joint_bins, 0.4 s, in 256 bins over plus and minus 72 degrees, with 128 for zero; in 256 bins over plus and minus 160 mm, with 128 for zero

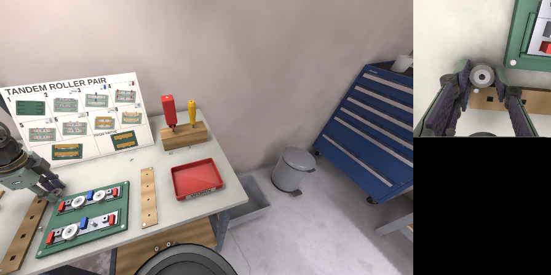R joints -90 97 82 93 -97 -96 80, 625 368 20, 1 0 -100, -99 -10 -1, 32. Torso joints 601. Base. Head -18 43. Camera 236 -25 487, 70 -23 -68, -31 -95 0

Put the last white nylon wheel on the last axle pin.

126 134 123 131 121 124 104 51 128 128 128 128 128 128
